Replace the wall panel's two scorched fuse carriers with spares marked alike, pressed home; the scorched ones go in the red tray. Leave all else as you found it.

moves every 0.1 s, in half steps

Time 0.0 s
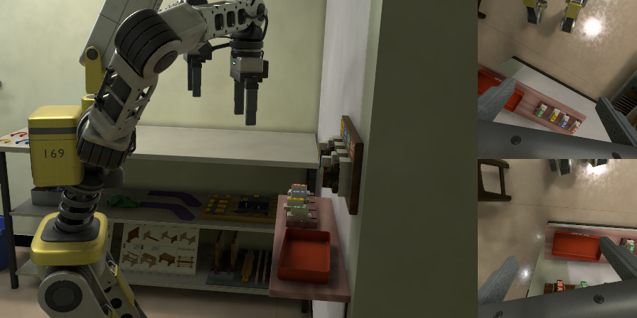C516 R505555513500600500480500598110e466513454 L472551582500600500480500598110e442510645

hold
B500500495
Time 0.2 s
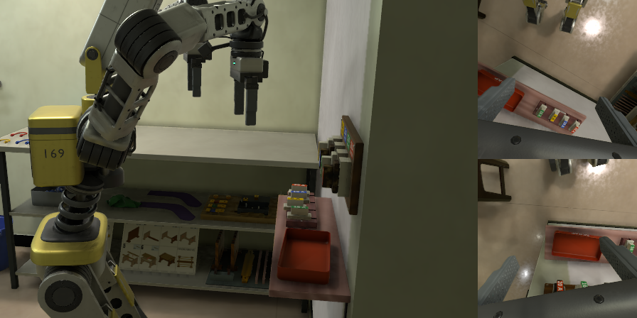C516 R505555512500600500480500598110e466513454 L473551582500600500480500598110e442510645

B500500481
B500500463
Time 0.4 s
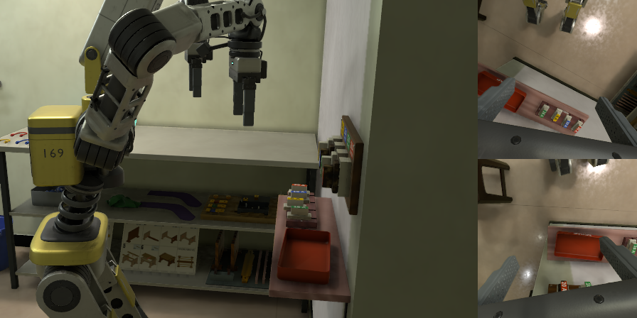C516 R504555509500600500484500599110e464513453 L474551579500600500484500599110e444510645

R499500497 B500500447
L501500498 B500500438
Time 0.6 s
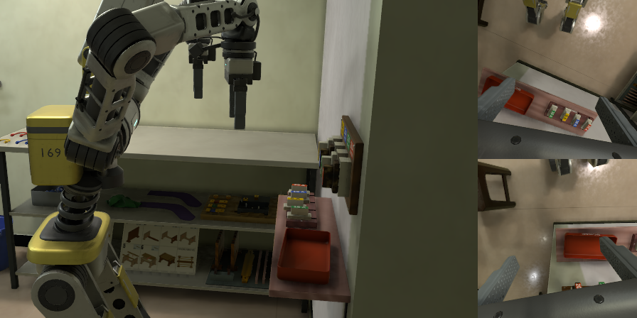C516 R501555503500600500490500600110e456514449 L476551575500600500490500599110e451510642

R499500497 L501500498 B500500436
B500500441
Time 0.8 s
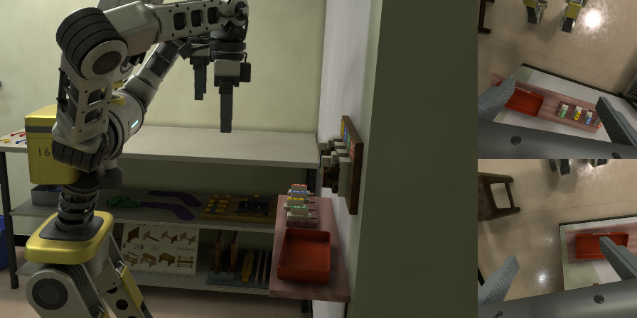C516 R496555495500600500500500600110e446514445 L478551569500600500500500600110e460510637

B500500452
B500500467
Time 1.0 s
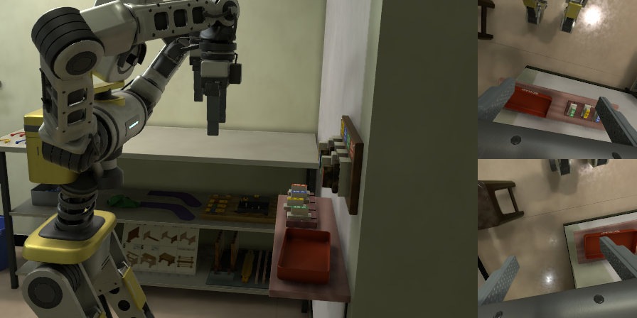C516 R492555488500600500508500600110e438514442 L479551563500600500508500600110e467510633

R501500503 L499500502 B500500485
R503500503
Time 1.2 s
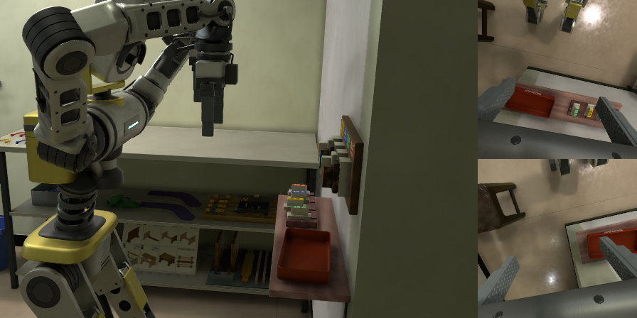C516 R490555486500600500510500599110e435514442 L480551561500600500510500599110e469510632

hold
hold
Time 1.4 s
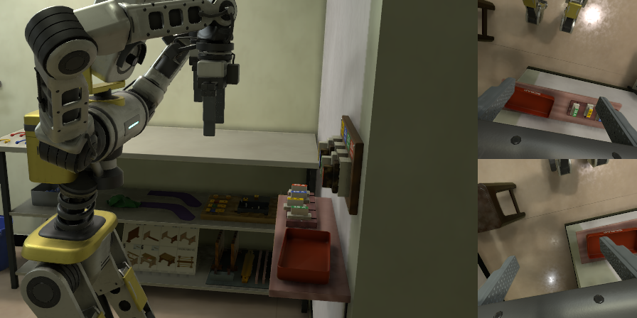C516 R491555486500600500510500599110e435513442 L480551562500600500510500599110e469510632

L500500500
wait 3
L499500497497500501500
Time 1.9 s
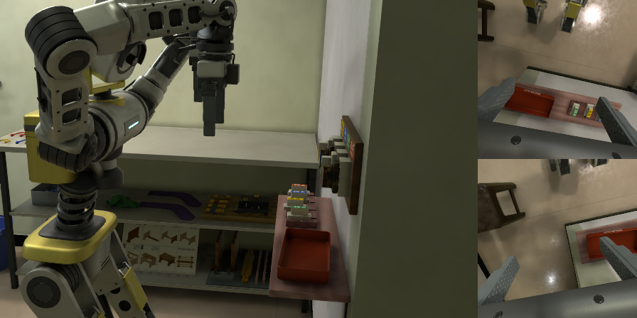C516 R491555486500600500510500599110e435513442 L480551562500600500510500599110e469510632

L496502492494496504500
L490506484489492509500
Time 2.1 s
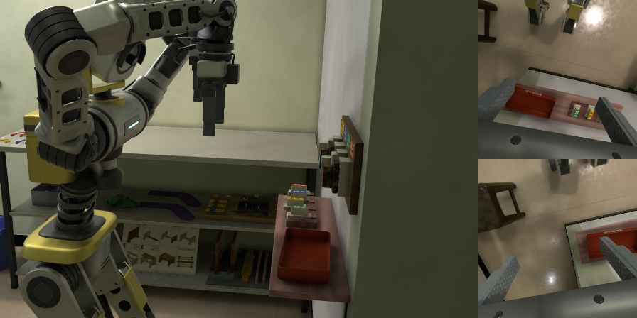C516 R491555486500600500510500599110e435513442 L479551561499600499510502600110e469511632

L485506474482490515500
L480504464475486519500
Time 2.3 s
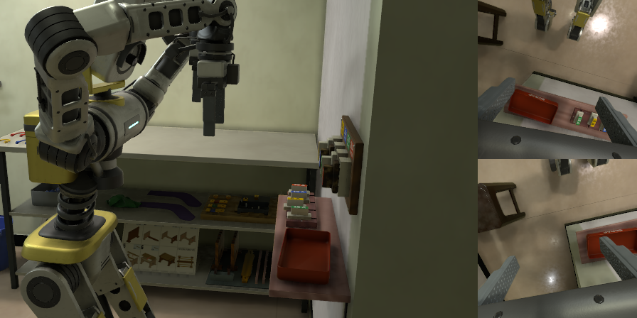C516 R491555486500600500510500599110e435513442 L478552558494599492505509599110e470512633

L476502457469480526500
L470496450466474535500
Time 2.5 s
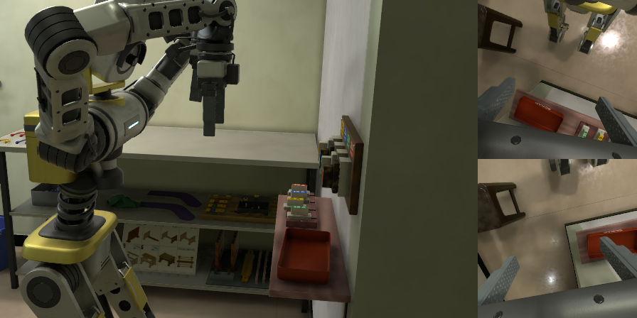C516 R491555486500600500510500599110e435513442 L475553554486597480497520598110e472514635

L469486446461468542500
L470474442459462550500e525544527
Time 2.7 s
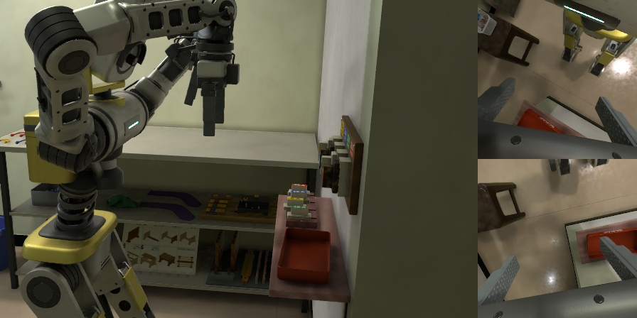C516 R491555486500600500510500599110e435513442 L472551548474590464481532593110e474517637

L475460441458458558500
L483444442460454567500
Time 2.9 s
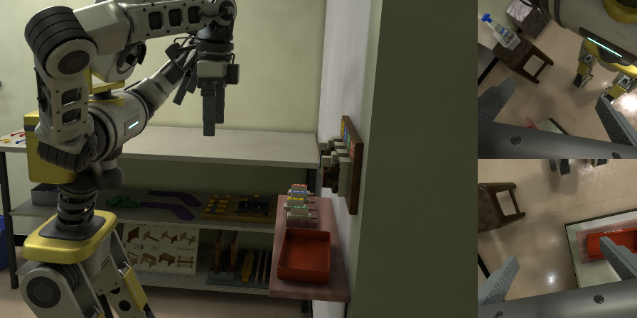C516 R491555486500600500510500599110e435514442 L469547542463576447460539583110e476523640

L498430447460452578500
L516420457460448586500e517560533
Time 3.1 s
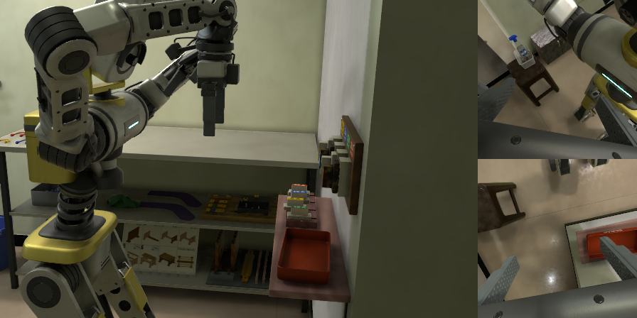C516 R491555486500600500510500599110e435513442 L468540536456556430435534568110e478527643

L539414469464446593500e514564536
L562414482466446600500e508560534
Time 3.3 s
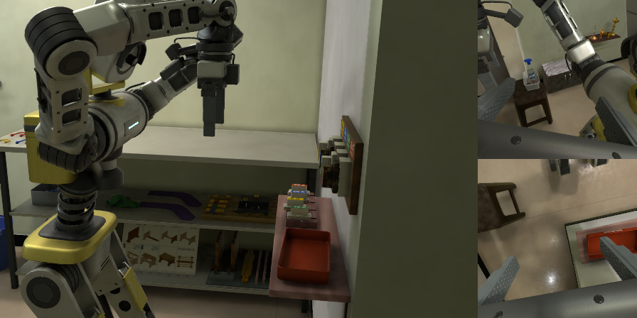C516 R491555486500600500510500599110e435514442 L470533533456536418419522554110e480534647

L585422496468448605500e501558536
L607438513469450610500e497560535
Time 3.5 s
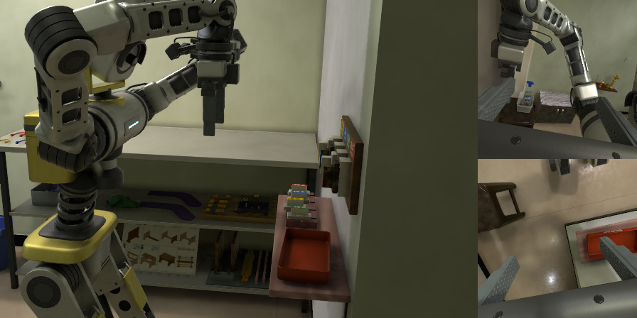C516 R491555486500600500510500599110e435513442 L480522531468504405406484531110e480540650

L627458528470452614500e493560534
L640482543471452617500e488556532
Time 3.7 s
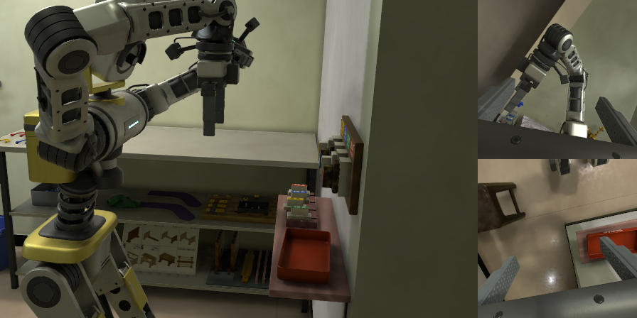C516 R491555486500600500510500599110e435513442 L494517534488484402417448519110e479546654

L642510556472454615500
L639538565471456610500
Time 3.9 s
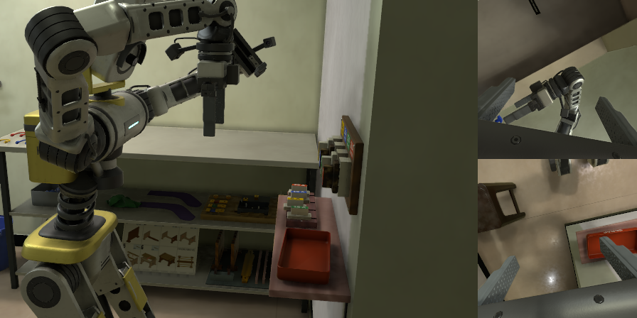C516 R491555486500600500510500599110e435514442 L509517540515474404444418513110e477552657

L630566573471458608500
L615586579473458603500
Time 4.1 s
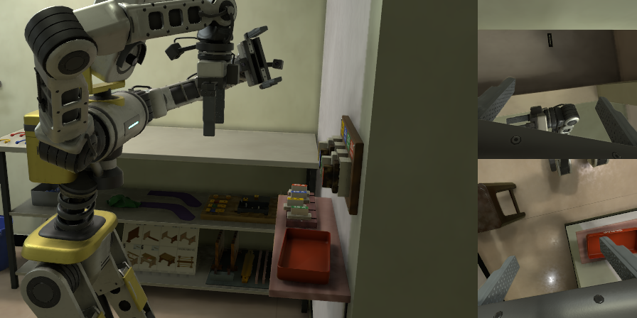C516 R491555486500600500510500599110e435513442 L524524547540476411479404516110e475558660

L596602581475460597500
L575610581478460589500
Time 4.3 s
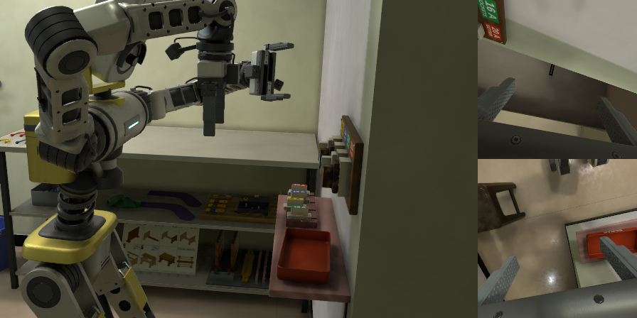C516 R491555486500600500510500599110e435513442 L534535556559487421512404525110e472562663

L553612576480462582500
L536610570483464572500
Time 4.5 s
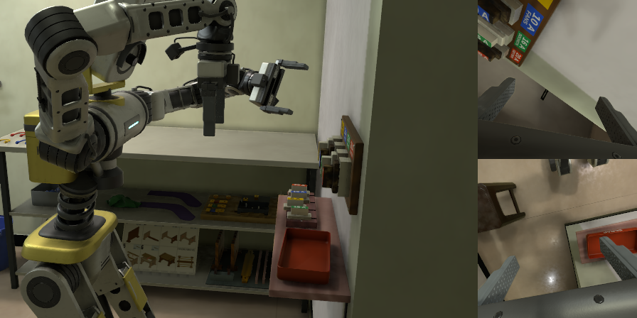C516 R491555486500600500510500599110e435513442 L541547565572502430536414535110e469564665

L521604566486466565500
L509594557489470555500
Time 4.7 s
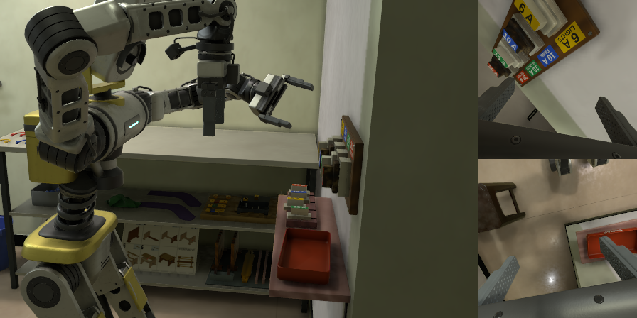C516 R491555486500600500510500599110e435513442 L543559572578517439551427545110e467565667

L501580549492474546500
L496564539495478536500
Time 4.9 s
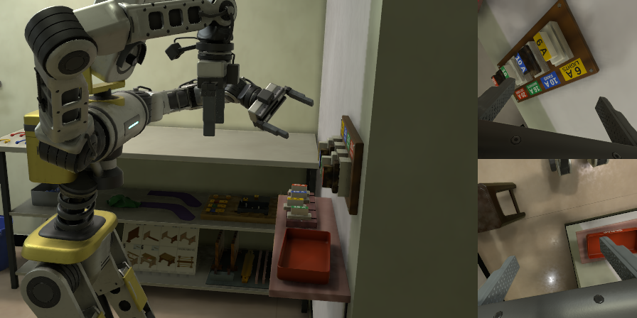C516 R491555486500600500510500599110e435513442 L543568577579529446558439553110e464566668

L495548530495484528500e491510503
L496532520496490518500
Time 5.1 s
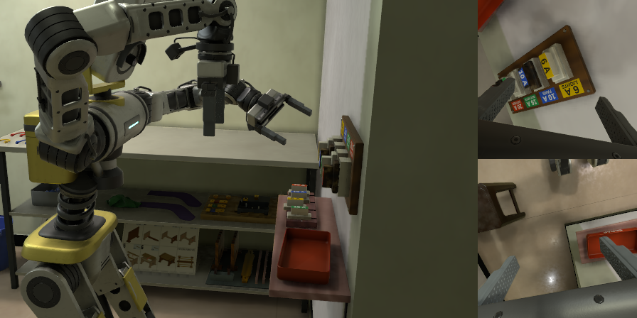C516 R491555486500600500510500599110e435514442 L543573581579537451561446558110e463567669

L497514510499494508500
hold
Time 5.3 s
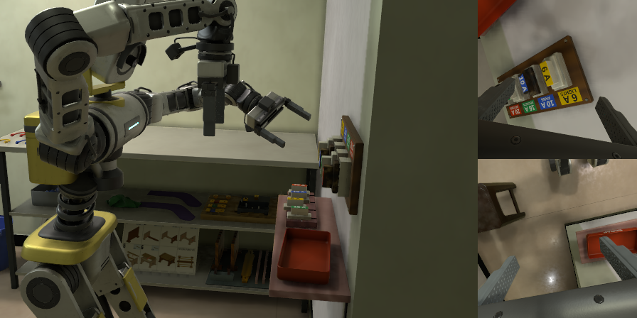C516 R491555486500600500510500599110e435514442 L542575582579539453562449560110e463568669

hold
hold
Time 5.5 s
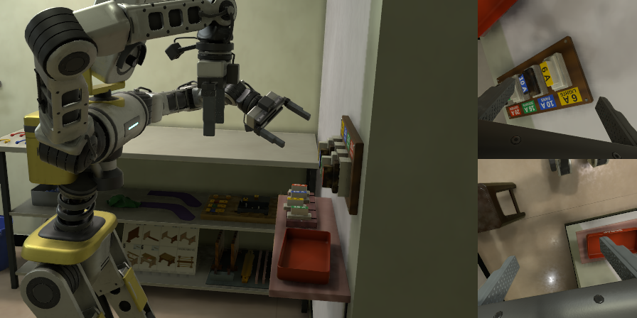C516 R491555486500600500510500599110e435514442 L542575582579540453561449560110e463568669

hold
R488506484499500496460 L502506507501498504460
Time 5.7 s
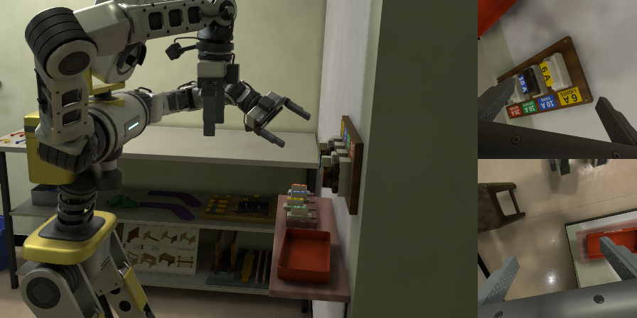C516 R491555486500600500510500599110e435514442 L542575582579540453561449560110e463568669

R472510464499500491460 L505512516499496508460
R456514440500500487460 L506520527500490513460
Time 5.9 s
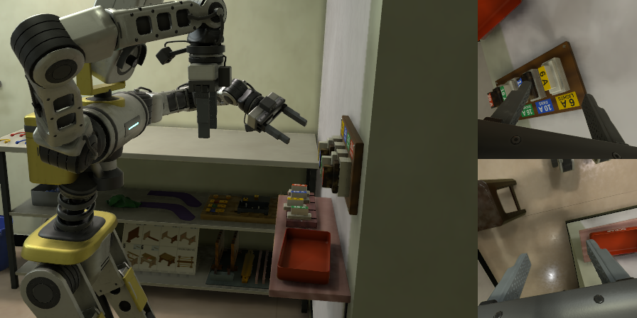C516 R487556481505600499510500599067e431516438 L543577584578543455562451561055e463567669

R444518425499500483462 L507528538501486517468
R438522417498500480500 L509532545502486521500
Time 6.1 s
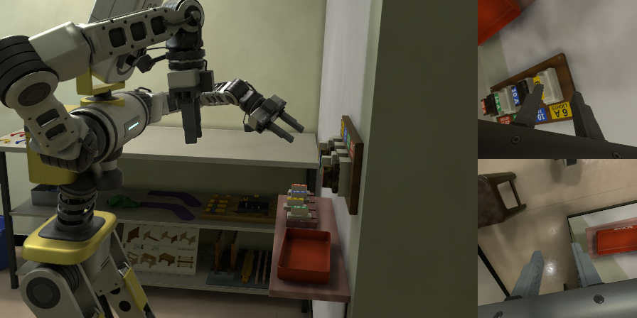C516 R480558472512599499510500599038e423524431 L544580589577548459562455564038e462567669

R440522420497500482500 L509532545502486521500
R457516444497500489500 L509524532501488515500
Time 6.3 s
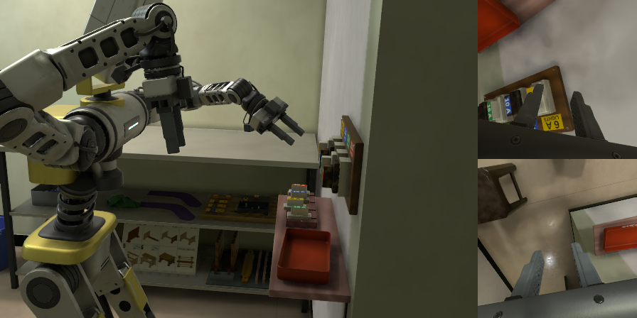C516 R475560466517599499510499599038e416536424 L545583592576553462562459567038e461567670

R478508470498500493500 L505514518501492509500
R489504482 L503508511500496506500
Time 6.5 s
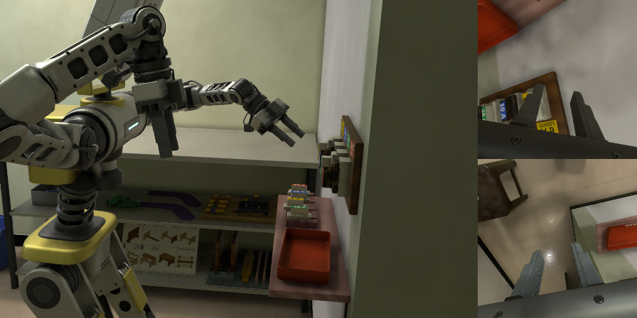C516 R472561462520598498510500600038e414542421 L545585595575557465561461569038e461567670

R488504484499500497500 L503506511501498504500
R487504483 L503506509501498504500
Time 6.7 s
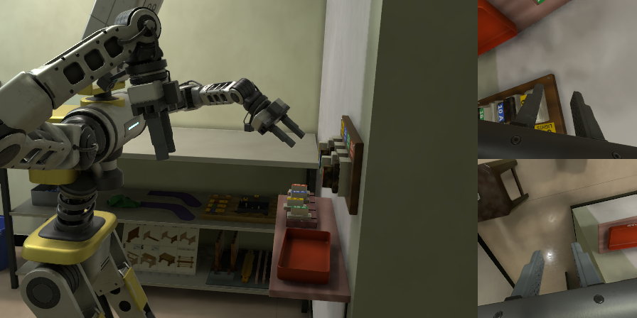C516 R471562460521598498510500600038e414545421 L546585596574558466562462569038e461567670

R487504483499500496500 L501508509501496504500
R488504484 L501508509501496504500
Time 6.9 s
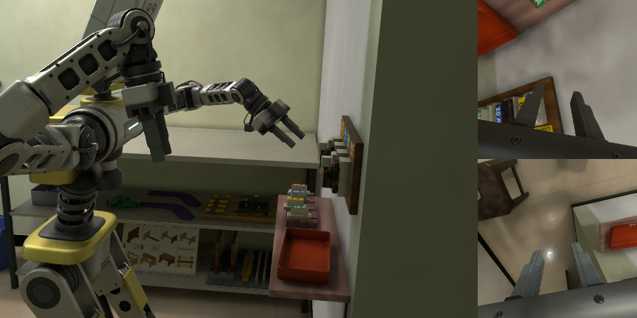C516 R470562458523597498510500600038e413549420 L546586597573559467561463570038e461567670

R488504484499502496500 L501506509501496504500
R487504481e490520497 L503506509500496506500
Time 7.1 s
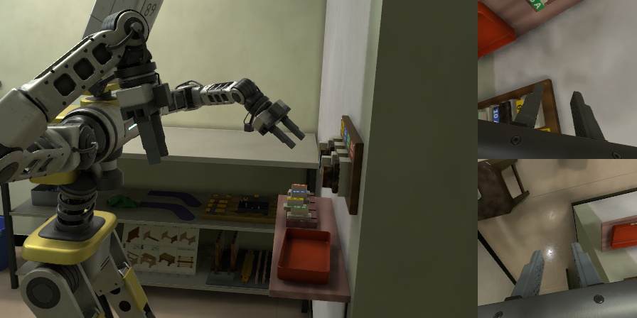C516 R468563457524597497511500599038e413552419 L546587598573561468561464571038e461567670

R487504483499500497500e478516497 L501506509
R488504486499500496500e479514500 L501508511501498504500
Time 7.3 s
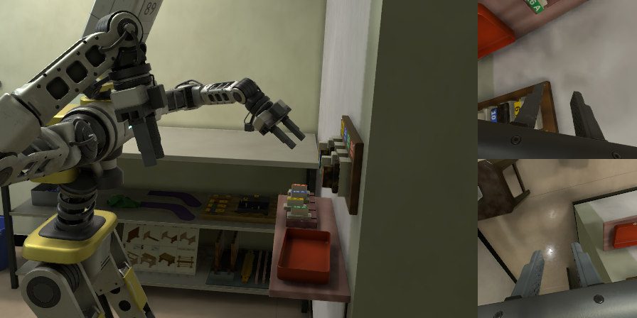C516 R467563455525597497510500599038e411554419 L546588599572562469561465571038e461567670

R492504487499500496500e479514500 L503508511501496504500
R492504487499500496500e481514500 L503508511500496506500
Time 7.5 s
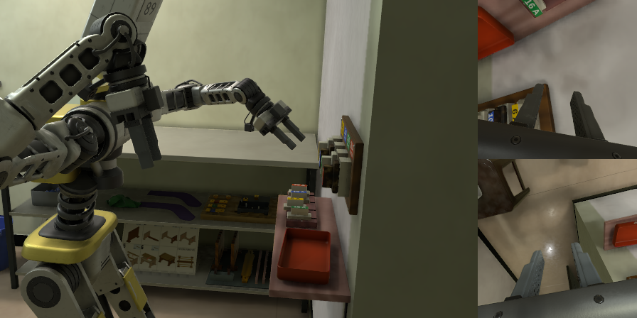C516 R466564453527596497511500599038e409555418 L547589600571563470561466572038e460567670

R492504487499500496500e480510502 L501508511500496506500
R492504487499500496500e479510502 L501506511501496504500
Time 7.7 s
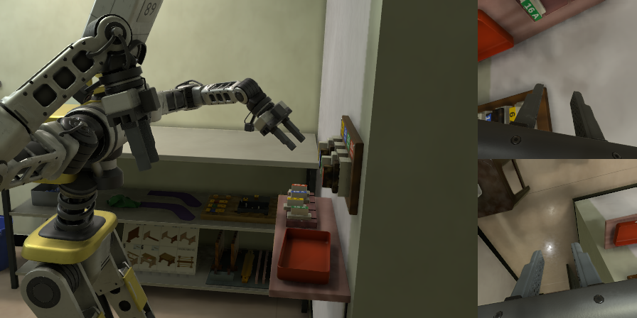C516 R465564452529596497511500599038e407557419 L547589601570565471560467573038e460567670

R492504487499500496500e474510502 L503508511501496504500
R492506487e471504505 L503510511500496506500
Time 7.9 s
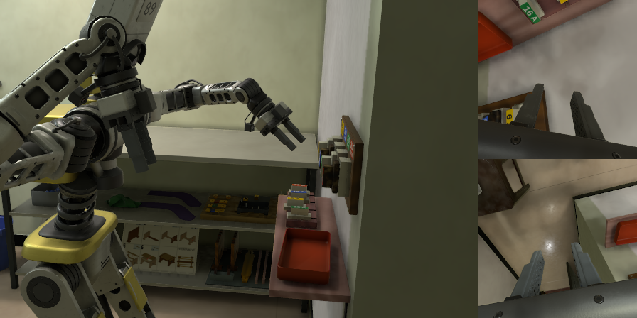C516 R464564451530595497510500599038e404558419 L547590602570566472560468573038e460567670

R492506487499500497500e460498508 L503508511500496506500
R491504489499500496500e455496511 L503506511501496504500
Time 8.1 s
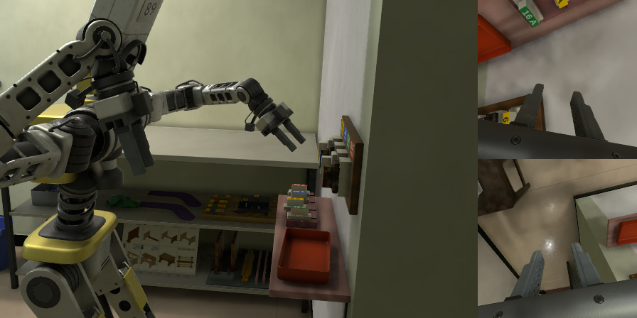C516 R463565449531595496510500599038e400558420 L547591604568568473559470575038e461567670

R504506499501500492500e468500507 L504514520501494509500
R526512517500500485500e497504501 L505528535501488517500
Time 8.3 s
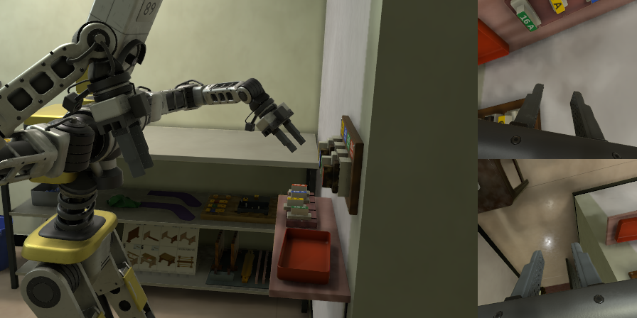C516 R464566450535594497510500599038e396558421 L548593606566571475558472576038e461567670

R553516538497500482500 L509534545501484523500
R571514559497500484500 L510534547501484523500
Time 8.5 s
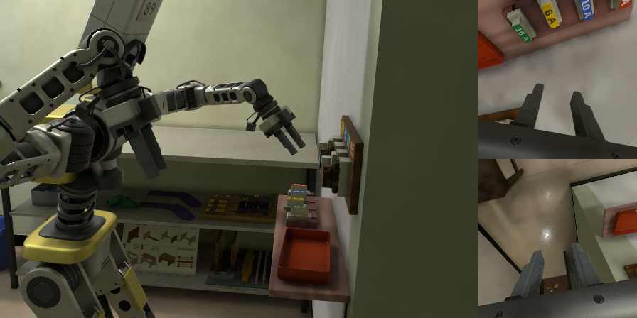C516 R471568454541591495510501599038e400559420 L549597611561577480556477580038e461567670

R583514569499500485500e663544483 L510534547501484523500
R586514572501500484500e661536501 L509536549503484524500e509500499
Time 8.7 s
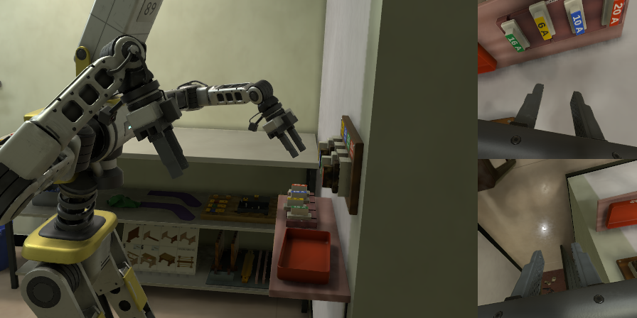C516 R480569462546589495510500599038e418563417 L550601617555582483553481583038e462567669

R585512576499500483500e637514517 L507534551503482524500e514504494
R584512577499500483500e612494525 L505534550501482523500e517506493
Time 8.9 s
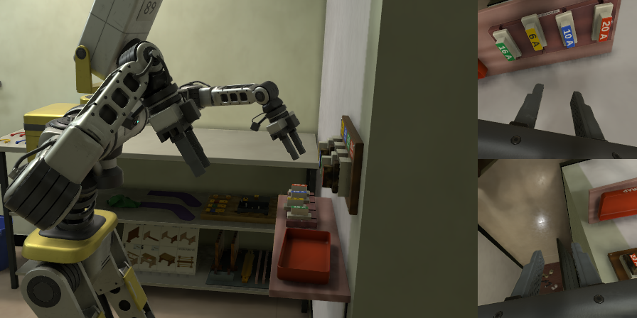C516 R489571470551586495511500599038e433565419 L550604622548587488549485586038e464568668

R585512576499500485500e591480529 L506534548501484523500e518506489
R586512574499500485500e584478533 L508532549503484524500e518502489
